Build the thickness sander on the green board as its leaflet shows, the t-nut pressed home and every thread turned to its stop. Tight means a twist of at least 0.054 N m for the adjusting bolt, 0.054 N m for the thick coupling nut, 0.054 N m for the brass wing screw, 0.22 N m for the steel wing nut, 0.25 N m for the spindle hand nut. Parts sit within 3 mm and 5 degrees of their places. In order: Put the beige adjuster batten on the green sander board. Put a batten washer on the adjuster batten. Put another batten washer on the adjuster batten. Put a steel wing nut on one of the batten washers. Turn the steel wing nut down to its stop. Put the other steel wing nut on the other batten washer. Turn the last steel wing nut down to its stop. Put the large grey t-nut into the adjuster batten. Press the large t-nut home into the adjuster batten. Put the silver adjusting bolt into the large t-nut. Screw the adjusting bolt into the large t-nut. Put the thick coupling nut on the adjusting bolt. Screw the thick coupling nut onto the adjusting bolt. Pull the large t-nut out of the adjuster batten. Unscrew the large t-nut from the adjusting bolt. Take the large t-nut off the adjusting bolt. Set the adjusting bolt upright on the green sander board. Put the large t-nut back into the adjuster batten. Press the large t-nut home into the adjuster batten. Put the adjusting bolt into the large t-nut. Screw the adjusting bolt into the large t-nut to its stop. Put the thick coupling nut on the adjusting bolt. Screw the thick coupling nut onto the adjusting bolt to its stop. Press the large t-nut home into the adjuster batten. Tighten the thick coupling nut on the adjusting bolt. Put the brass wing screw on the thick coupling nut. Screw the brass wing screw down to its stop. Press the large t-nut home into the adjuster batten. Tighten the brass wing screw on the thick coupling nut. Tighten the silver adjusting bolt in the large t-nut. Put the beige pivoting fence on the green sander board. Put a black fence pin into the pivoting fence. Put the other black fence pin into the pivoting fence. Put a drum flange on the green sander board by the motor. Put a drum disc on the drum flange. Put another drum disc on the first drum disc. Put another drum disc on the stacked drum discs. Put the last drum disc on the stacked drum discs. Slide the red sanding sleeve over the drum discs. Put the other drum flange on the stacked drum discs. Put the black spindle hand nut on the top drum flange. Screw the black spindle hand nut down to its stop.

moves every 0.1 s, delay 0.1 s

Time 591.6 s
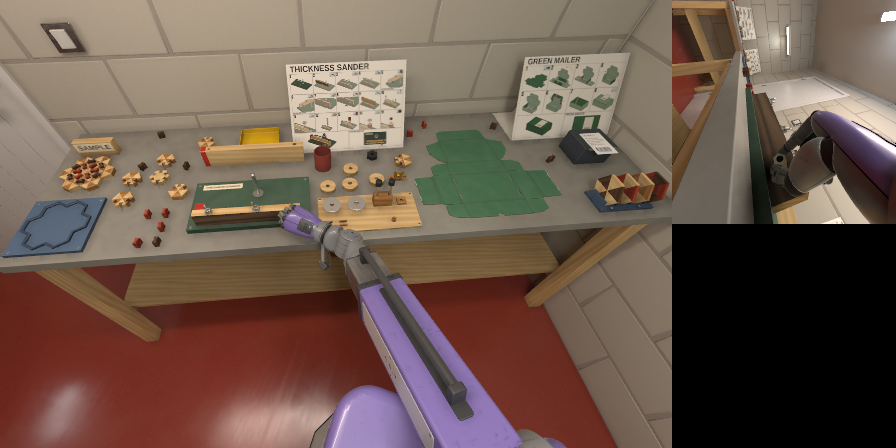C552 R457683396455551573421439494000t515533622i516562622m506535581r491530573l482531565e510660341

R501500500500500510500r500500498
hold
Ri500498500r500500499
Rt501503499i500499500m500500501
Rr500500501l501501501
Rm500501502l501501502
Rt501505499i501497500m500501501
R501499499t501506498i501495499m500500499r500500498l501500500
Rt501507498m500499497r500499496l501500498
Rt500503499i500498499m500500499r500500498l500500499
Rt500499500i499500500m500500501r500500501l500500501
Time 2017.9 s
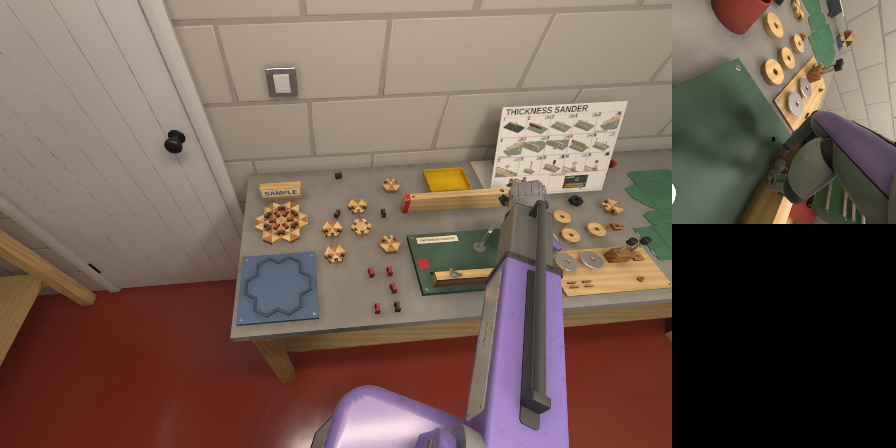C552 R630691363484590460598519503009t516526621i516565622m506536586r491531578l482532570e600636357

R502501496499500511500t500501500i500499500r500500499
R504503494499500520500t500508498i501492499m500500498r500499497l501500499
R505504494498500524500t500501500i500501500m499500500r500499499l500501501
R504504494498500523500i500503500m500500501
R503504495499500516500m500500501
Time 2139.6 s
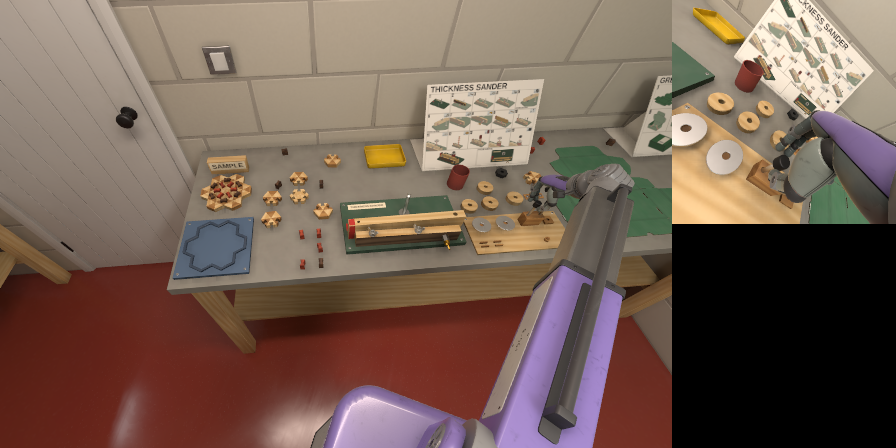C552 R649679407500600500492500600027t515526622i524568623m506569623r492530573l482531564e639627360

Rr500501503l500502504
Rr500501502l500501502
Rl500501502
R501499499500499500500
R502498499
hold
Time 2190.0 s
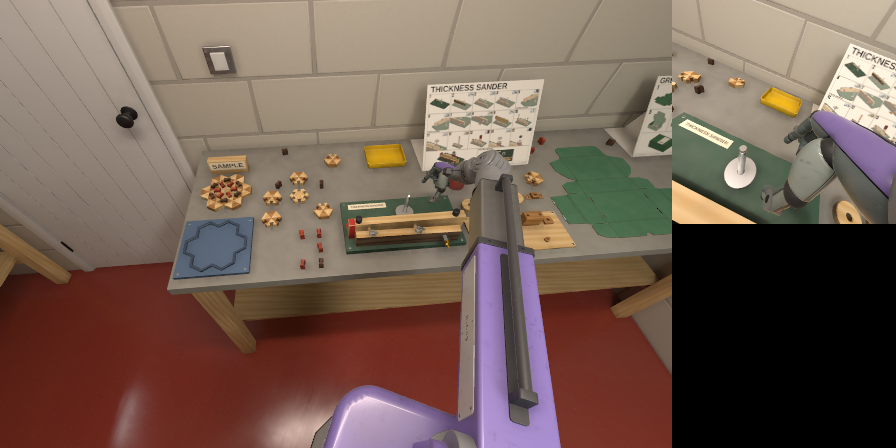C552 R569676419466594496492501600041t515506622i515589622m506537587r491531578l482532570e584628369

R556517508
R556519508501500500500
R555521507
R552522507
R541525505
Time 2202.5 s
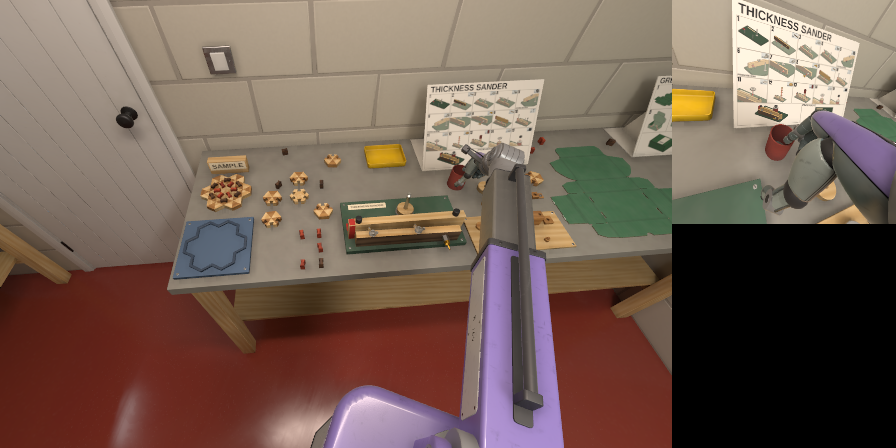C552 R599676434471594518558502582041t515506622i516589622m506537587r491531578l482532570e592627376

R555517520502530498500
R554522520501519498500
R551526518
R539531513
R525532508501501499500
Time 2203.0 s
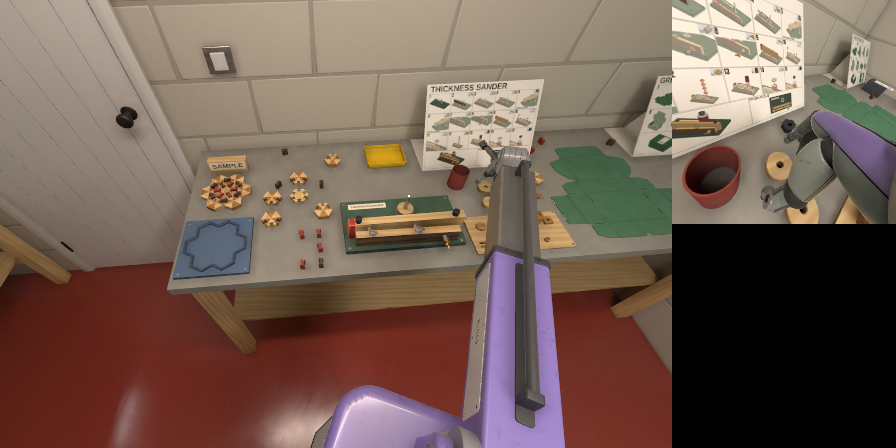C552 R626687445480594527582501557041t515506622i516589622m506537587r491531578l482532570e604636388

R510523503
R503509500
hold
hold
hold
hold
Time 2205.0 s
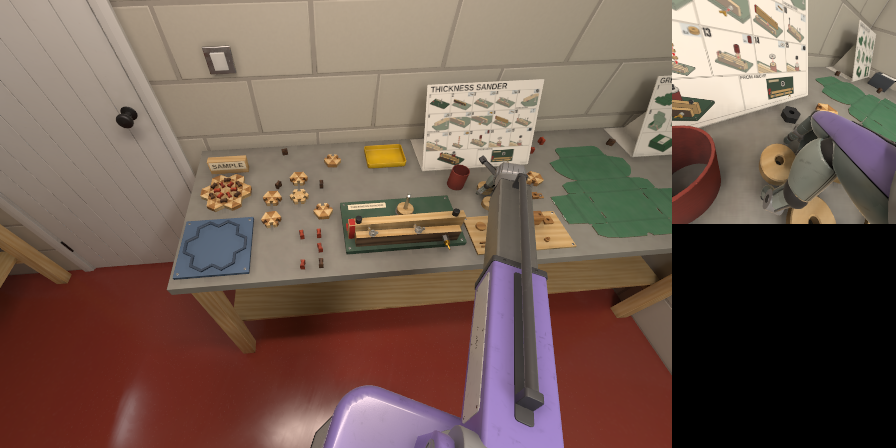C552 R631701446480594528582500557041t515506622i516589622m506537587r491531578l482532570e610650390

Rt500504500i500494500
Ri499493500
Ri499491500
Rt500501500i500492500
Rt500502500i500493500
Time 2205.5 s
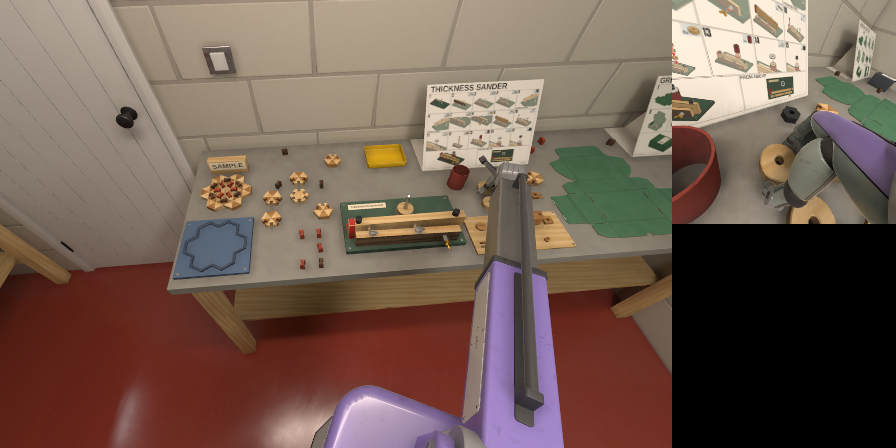C552 R631701446480594528582500557031t515511622i515578622m506537587r491531578l482532570e610650390

Rt500501500i500499500
Rt500507500i500494500m500499498r500500498l501500499
Rt500513498i501486499m500498496r500499496l501499496
Rt501518497i502481497m500498496l502499496
Rm500498496r500499496l502499496
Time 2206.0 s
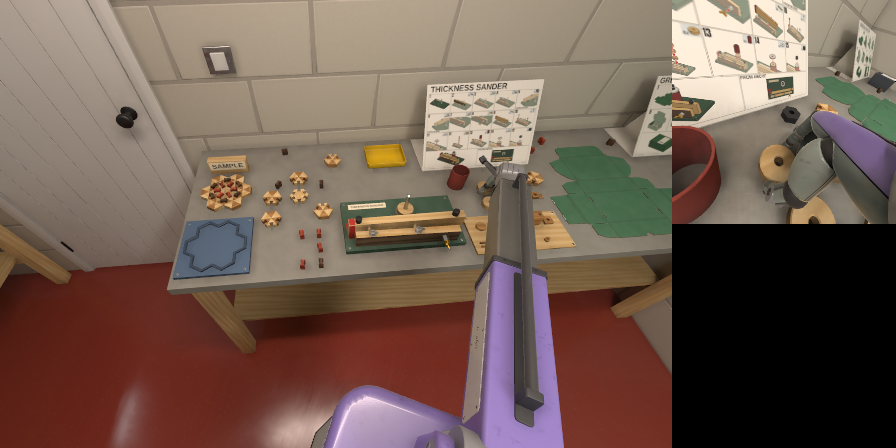C552 R631701446480594528582500557027t515513622i515576623m506535584r491531576l482532568e610650390

Rt501519497i502479497m500498496r500499496l502500496
Rm500498496r500499496l501499496
Rm501499496r500499496l501499496
Rt501519496m501499496r500499496l500499496
Rm500499496r500499496
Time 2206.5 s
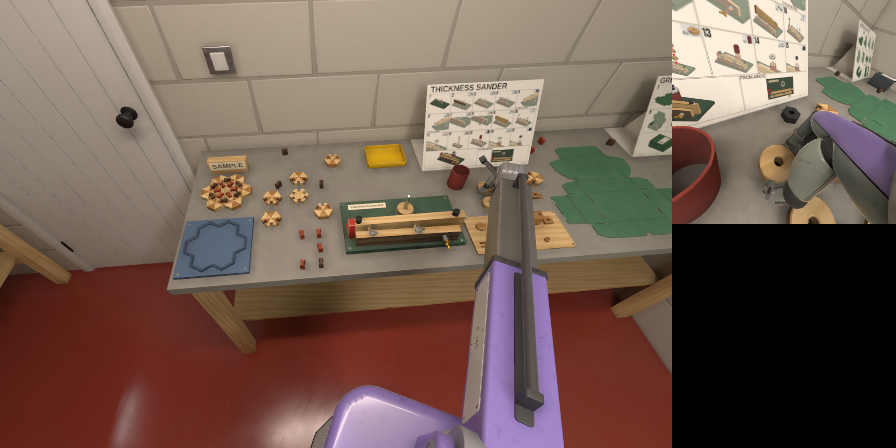C552 R631701446480594528582500557026t515513622i514575623m507533578r492529571l484530561e610650390

R500499499m500499496r500499496l500500498
R500496499m500499496r500499496l501501498
R500491499
R500485499t500519496m500500497r500500497l500501499
R499479498
R494471497
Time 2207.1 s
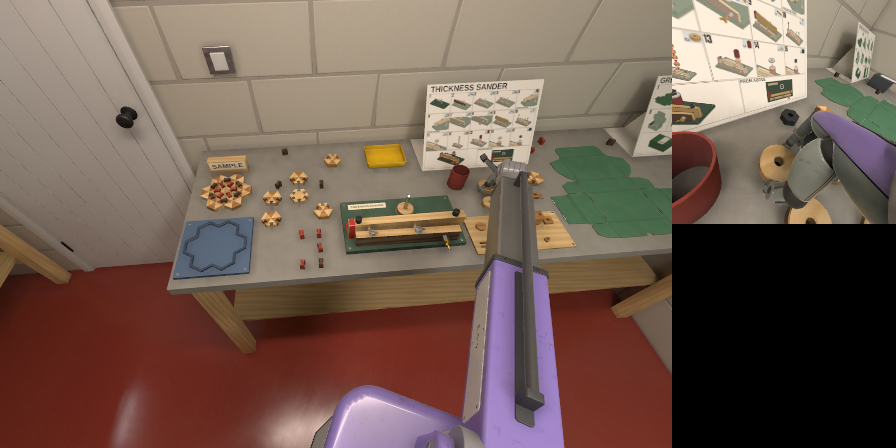C552 R631698446480594528582500557025t515513622i514575623m507531572r492528566l484531557e610648390

R487463494m500501498r500501497
R477458490
R468456486
R460460483
R457464482
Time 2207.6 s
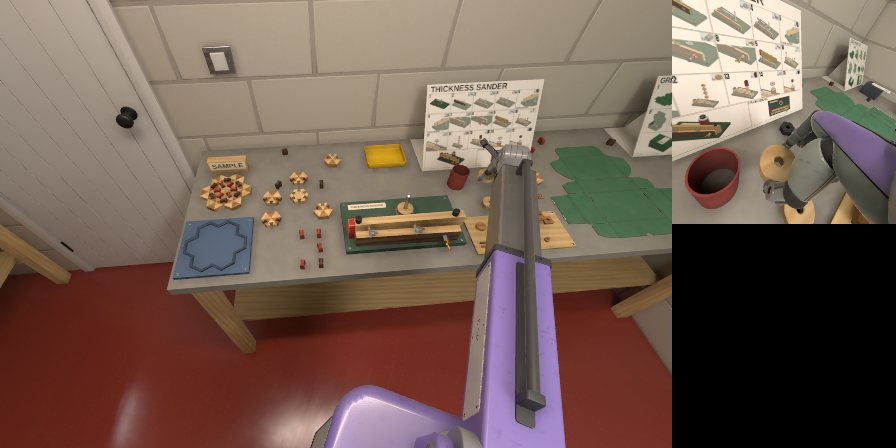C552 R622681442481594528582500557025t515513622i514575623m507532570r492529564l483531556e602632386

R453470481
R451474480
R449478479
R448482478
R447487478
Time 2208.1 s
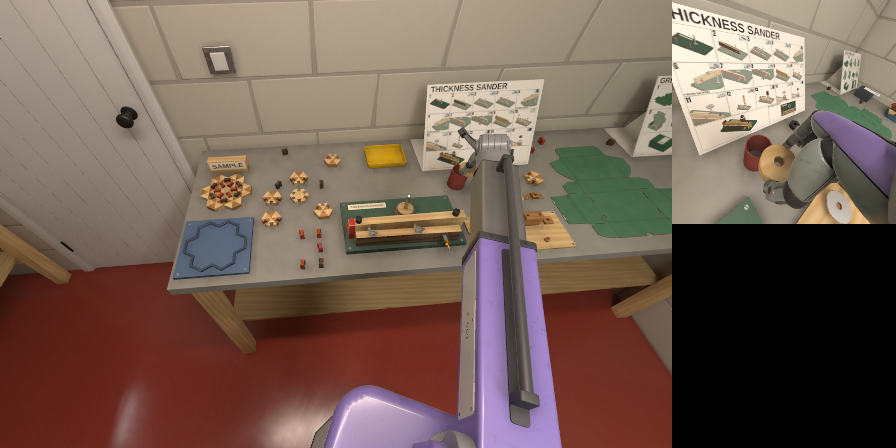C552 R599666433481594528582500557025t515513622i514575623m507532569r492529564l483531556e581620376

R447490478
R446495478
R446499477
R446505478
R449510479
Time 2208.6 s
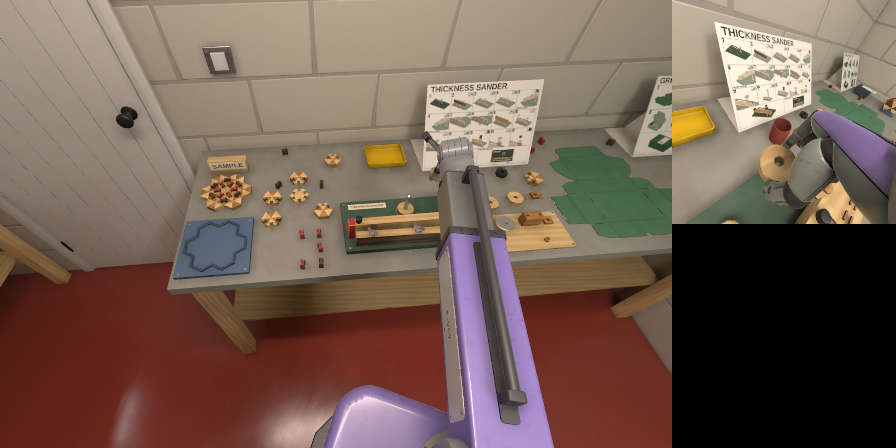C552 R571662423481594528582499557025t515513622i514575623m507532569r492529564l483531556e557617364

R458518482t499518496i503479496
R471520487
R485515493
hold
hold
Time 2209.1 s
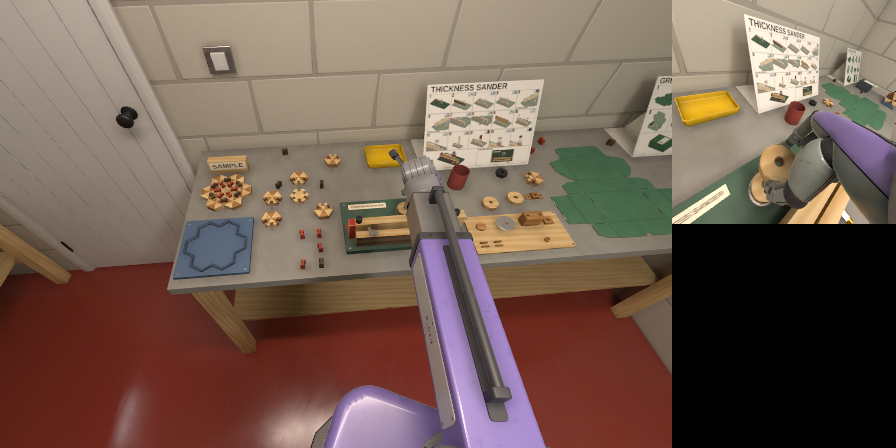C552 R553670415481594528582500557025t514513622i514575623m507532569r492529564l483531556e542623357

hold
R500499499
hold
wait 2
R502500500500500503500
R502502500500500505500
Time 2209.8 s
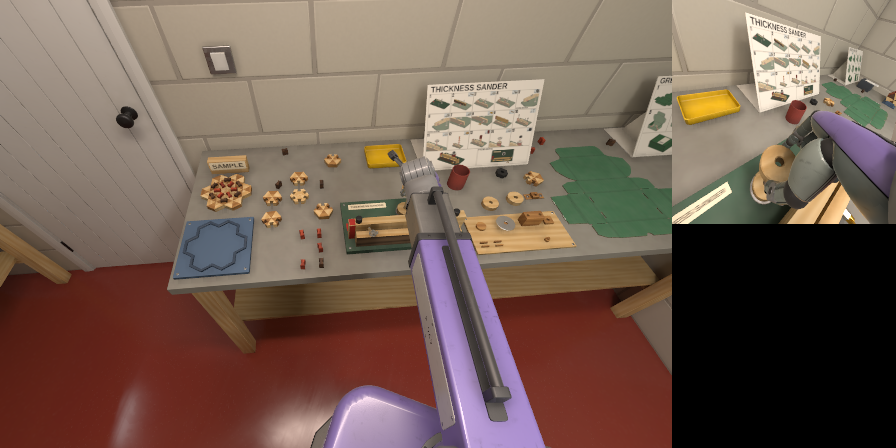C552 R553671415480594528582500557025t514513622i514575623m507532569r492529564l483531556e542623357

R502503500
R501504499
R501504499
R501503499
R501503499t502518497i503479497
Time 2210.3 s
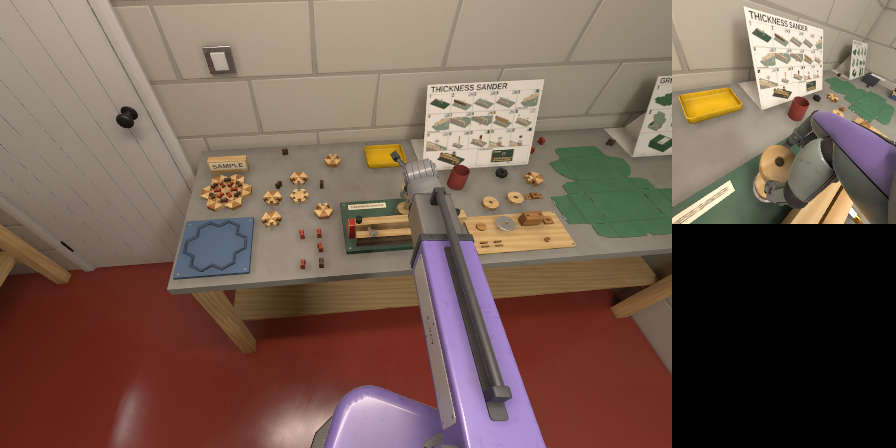C552 R553673416476593528582504557025t514513622i514575623m507532569r492529564l483531556e544624358

R501503499
hold
hold
hold
R501508499
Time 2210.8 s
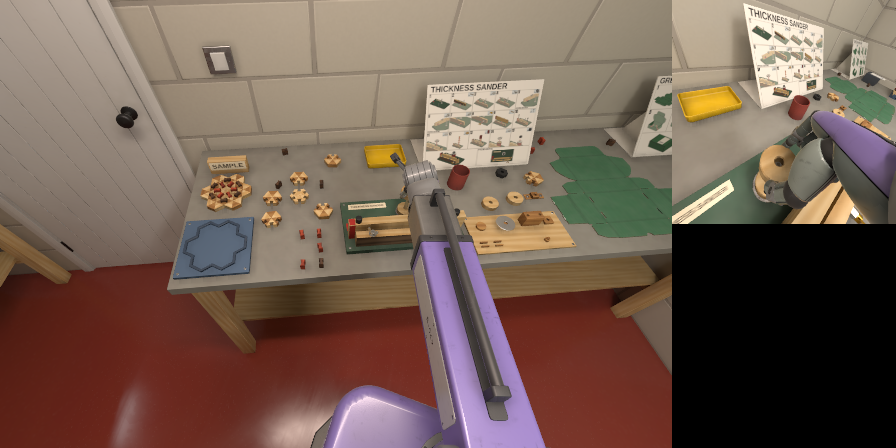C552 R553674416476593528582504557025t514513622i515575623m507532569r492529564l483531556e544626358

R501518499
R500524499
R500524499
R500523499
R500522499
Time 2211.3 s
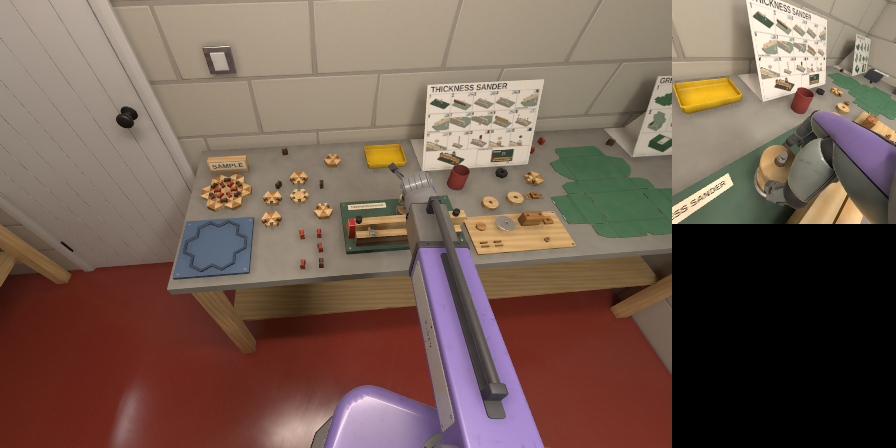C552 R553684416476593528582504557025t514513622i515575623m507532569r492529564l483531556e544633358

R500516499
R500509499
R500503499
R500501499
hold
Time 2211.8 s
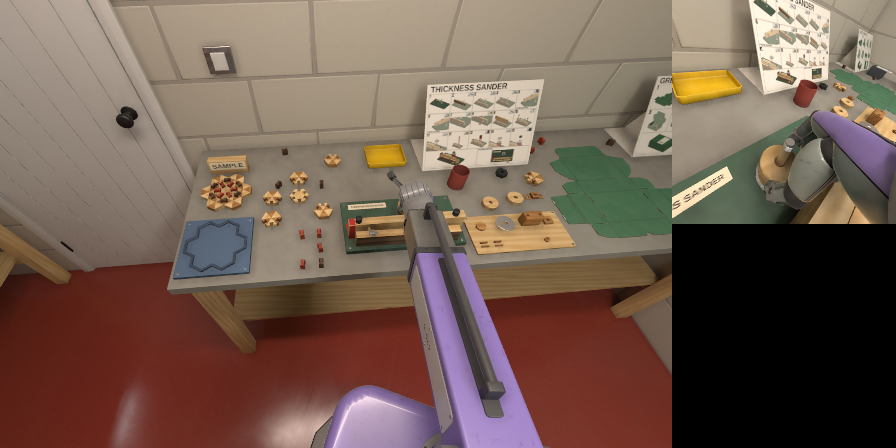C552 R553690416476593528582504557025t514513622i515575623m507532569r492529564l483531556e544639358

Rt503519496
R500500499
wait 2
Rt501509499i501489499r500500499
Rt499500500i500499500r500500501l500500501
Rt500499500i500501500r499500500l499500500
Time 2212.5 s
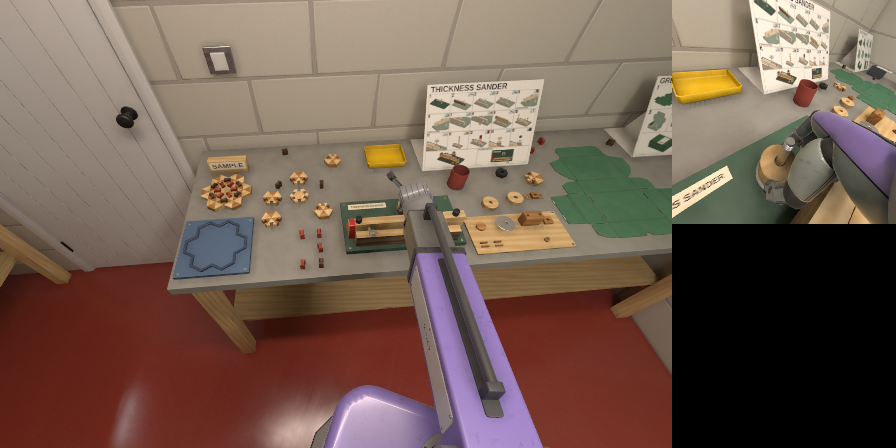C552 R553690416476593528582503557025t515513622i515576623m507532569r492529564l483531556e544639358

Rt500499500r500500499l500500499
Ri501500500r500500499l501500500
Rt500499500i500501500l501500500
Rt501495500i500504500m500500501r500500501l500500501
Rt501493499i500510499m500501508r500501507l500499505
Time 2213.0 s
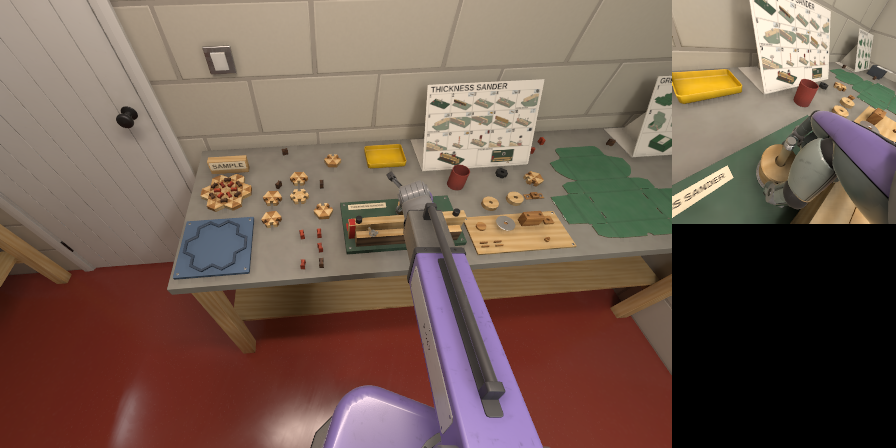C552 R553690416476593528582504557029t514511622i515579623m507532569r492529564l483531556e544639358

Rt501495499i500508499m500502509r499501506l500500509
Rt500499500i500504500m499502509l500501510
Rt500502500m499503508r499501503l500502509
Rt500503500m499502507r500501503l500501506
Rm500501505r500501503
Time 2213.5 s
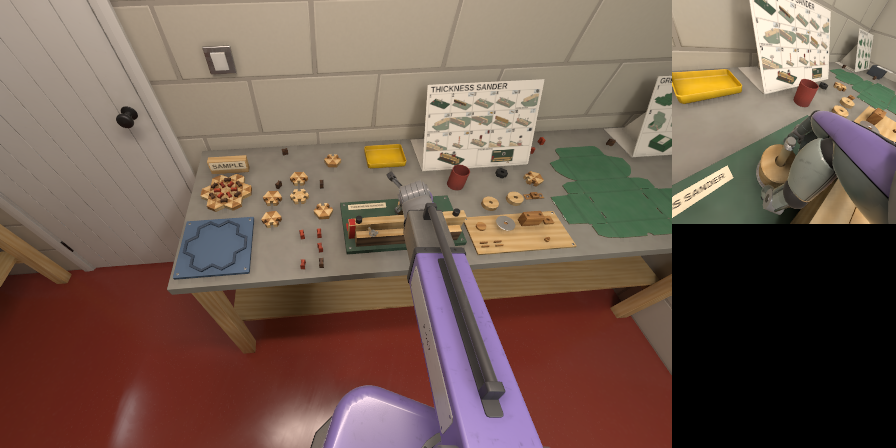C552 R553690416476593528582504557039t515507622i515587623m506535582r491531573l482531567e544639358

Rm500501502r500501503
Rm500501502l500501502
R501498499t500498500i500502500r500500502
R501494499
R501486499
R501466499l501500501
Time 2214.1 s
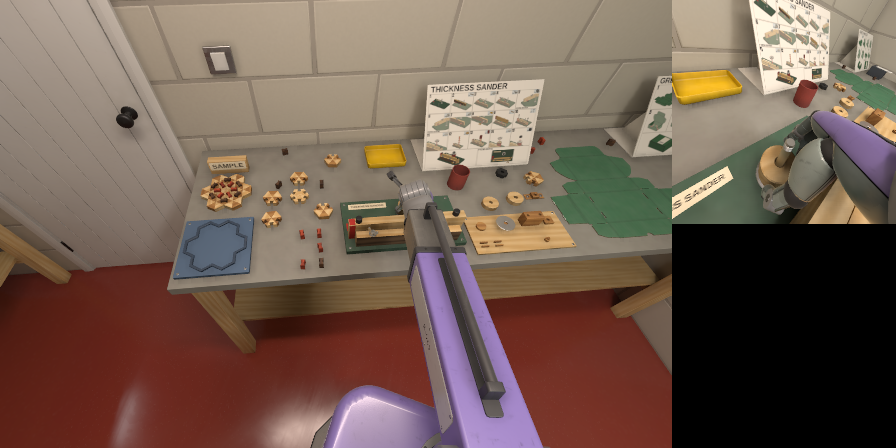C552 R553689416476593528582504557040t515507622i515588622m506537586r492532578l481532570e544639358

R503449500
R513452501
R525466503
R540483506
R552494509
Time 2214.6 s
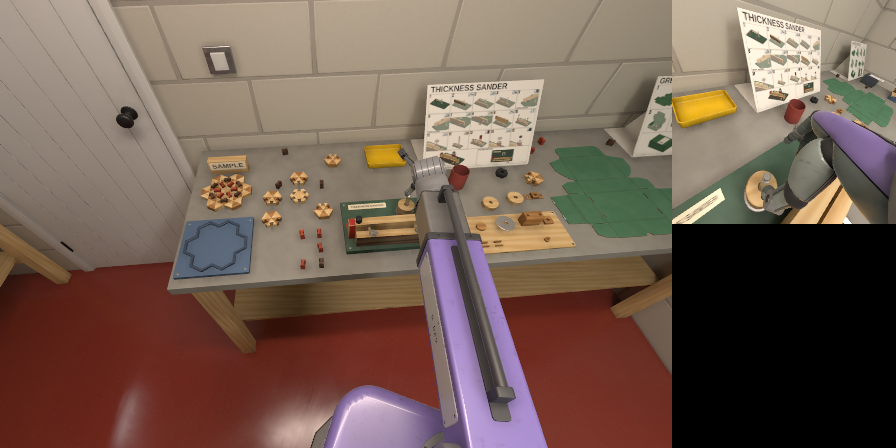C552 R559670417476593528582504557041t515506622i515588622m506537586r492531578l482532571e548623359

R558501510500498499500
R558504510499496498500
R557506509499495498500
R558507509499494497500
R558508510499493496500
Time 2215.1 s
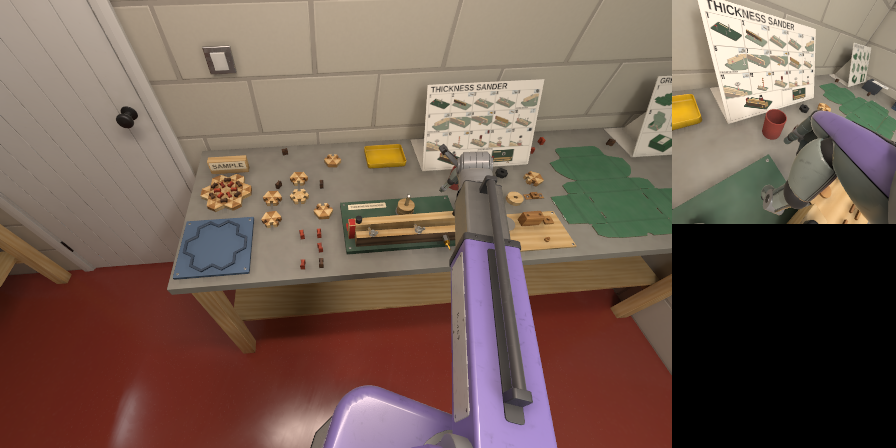C552 R587672422476594525578503562041t515506622i515588622m506537586r492531578l482532571e571623364

R557508510498492496500
R557509510498492496500
R556510509498493497500
R556511509499494497500
R556512509499494497500
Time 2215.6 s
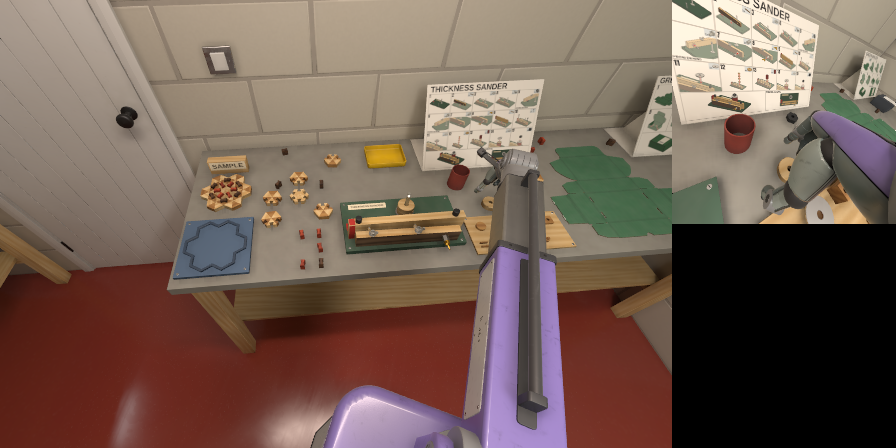C552 R616677427479596518569502572041t515506622i515588622m506537586r492531578l482532571e597627371

R556513509499495497500
R555514509500497498500
R554518509
R550523508500500499500
R538528505
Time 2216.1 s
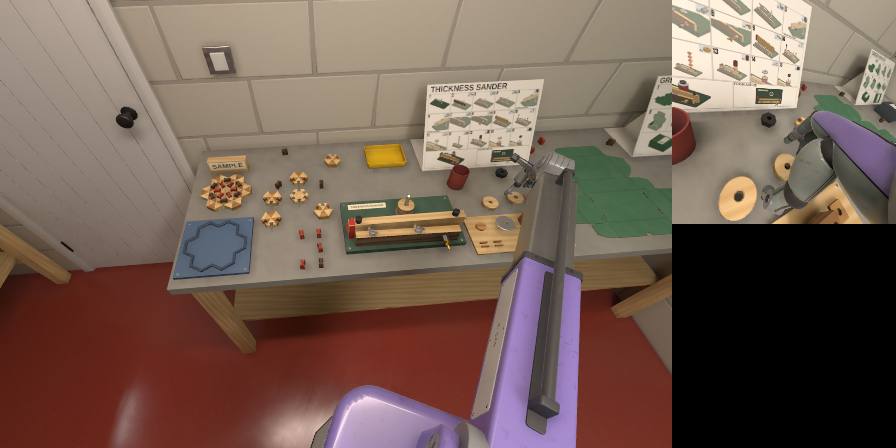C552 R644685432481597516565501576041t515506622i515588622m506537586r492531578l482532571e623634378

R523528503
R510519500
R503507500
hold
R499499499
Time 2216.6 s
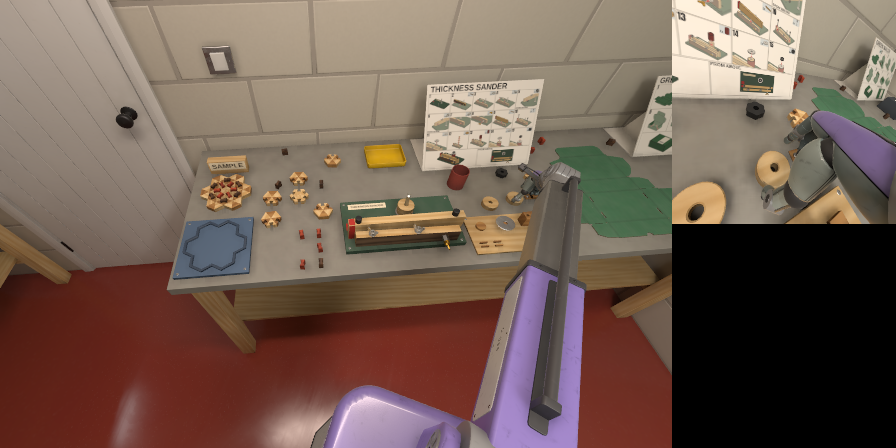C552 R653695433481597516565500576041t515506622i515588622m506537586r492531578l482532571e633643381

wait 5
R499498499
hold
hold
hold
R500503499
R501508499
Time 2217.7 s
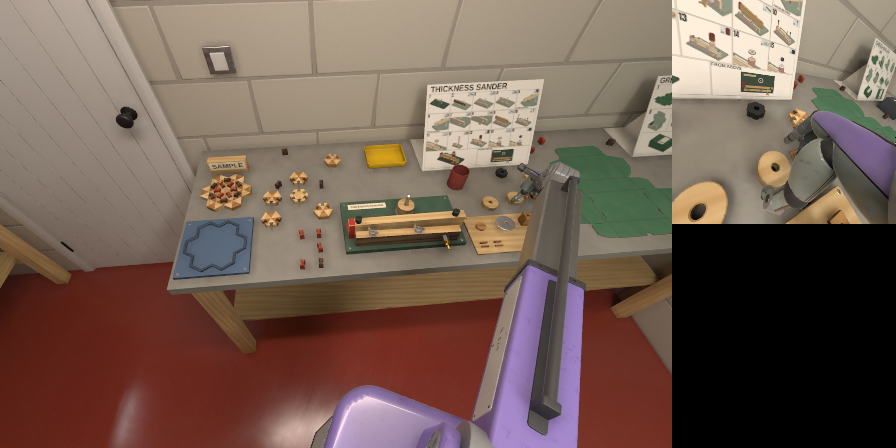C552 R652695433482597516565500576041t515506622i515588622m506537586r492531578l482532571e633643381

R501511499
R500511499501499500500
R500509499
R500507499
hold
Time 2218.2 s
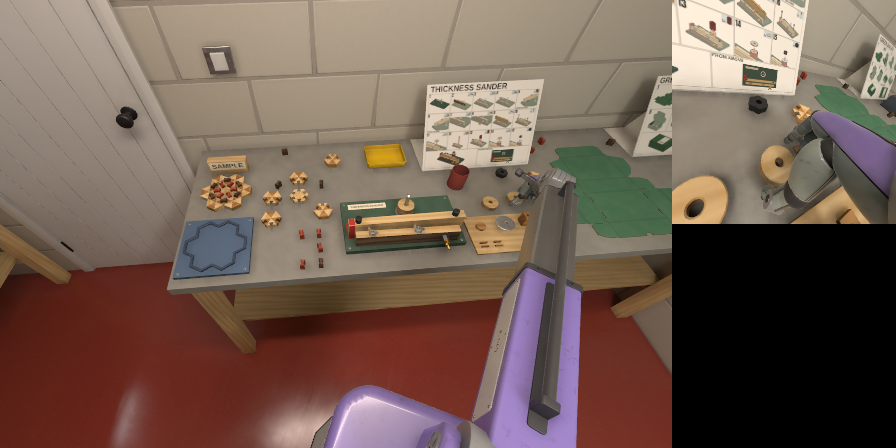C552 R652700433481597516564500577041t515506622i515588622m506537586r492531578l482532571e633648381

R500501499
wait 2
Rt500503500i500497500
Rt500504500i500495500
Ri500494500
Ri500493500
Ri500492500
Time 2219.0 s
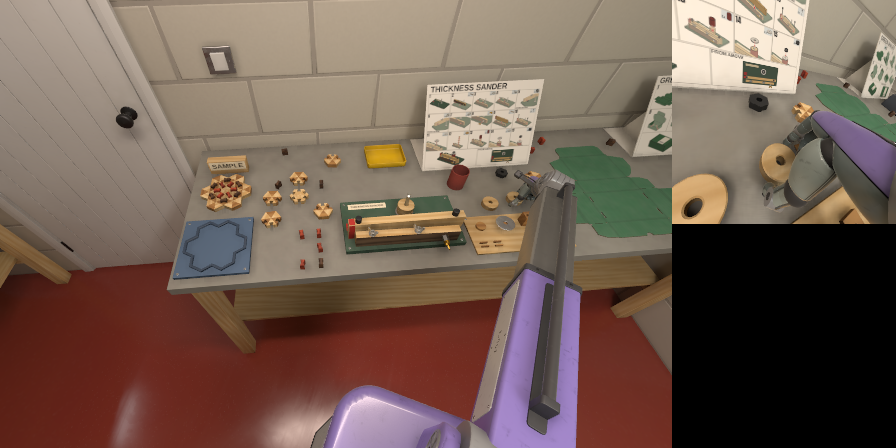C552 R652701433481597516564500577035t515510622i515583622m506537586r492531578l482532571e633649381

Rt500501500i500492500
Rt500503500i499493500
Rt500504500i499498500
Ri500497500
Rt501510499i502489500m500498497r500499496l501500497
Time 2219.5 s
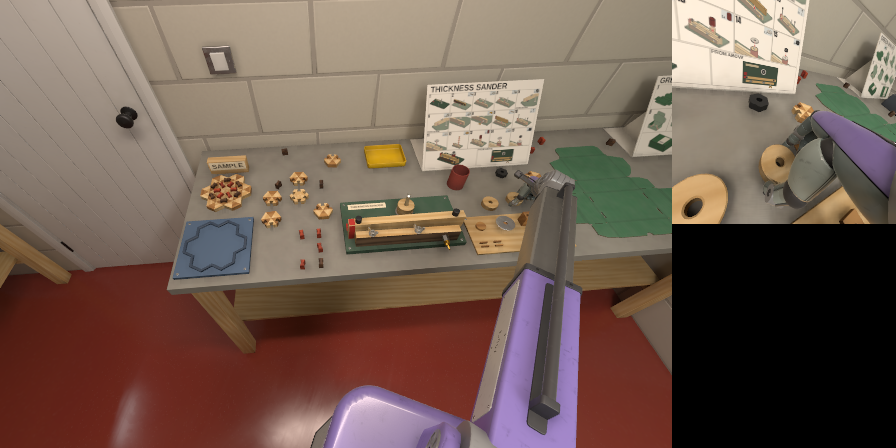C552 R652701433481597516564500577029t515512622i514576623m506537586r492531578l482532571e633649381

Rt501516497i503481497m500498496l502499496
Rt501517497i502480497m500498496r500499496
Rt501520496i502478496m500498496r500499496l502499496
Rm500498496r500499496l501499496
Rm500499496r500499496l501499496
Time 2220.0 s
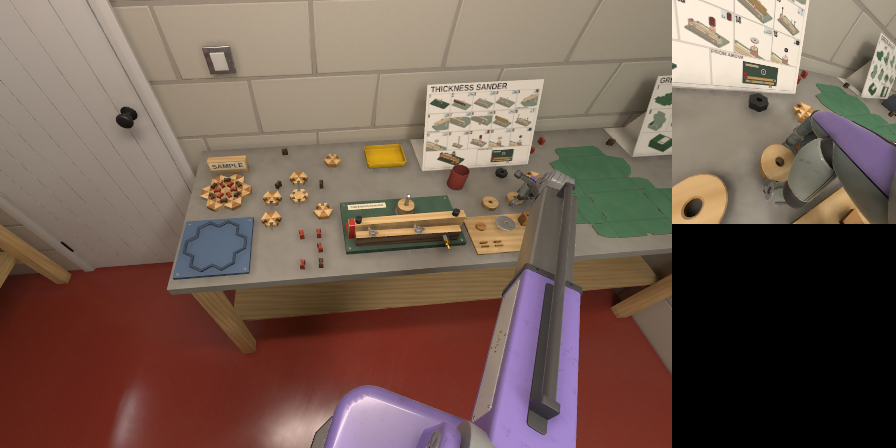C552 R653701433481597516564500577026t515513622i515575623m506534581r492530574l483531565e633649381

Rm500499496r500499496l501499496
Rm500499496r500499496l501500497
Rm500499496r500499496l501500497
R500496499m501499496r500499496
R500491499m501499496r500499496l500501498
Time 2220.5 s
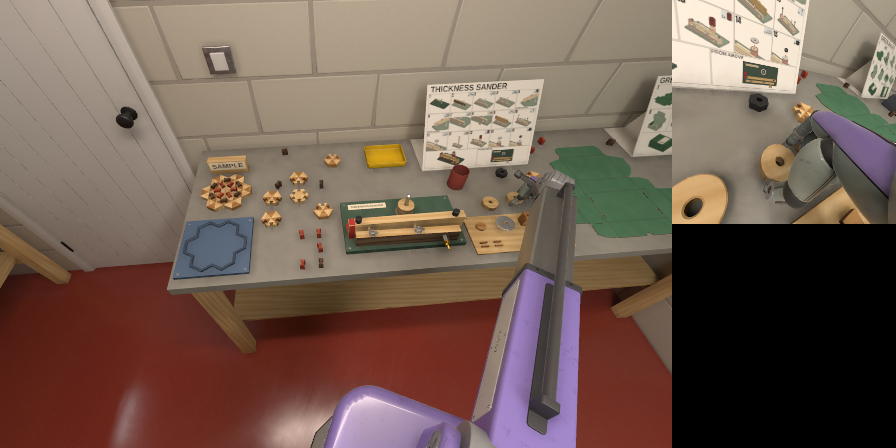C552 R652701433481597516564500577025t515514622i515575623m506532575r492529568l484530559e633649381

R500485499
R497480499t500519496m500500497r500500497l500501499
R485476497
R470474494
R455476491
